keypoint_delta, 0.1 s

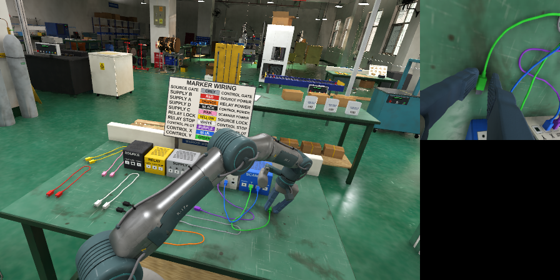R 302 655 789, -27 96 6, -94 -28 21, 21. Base. Camera 1481, 3 41 91, 100 -8 0

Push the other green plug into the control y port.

R501509500 B500500500
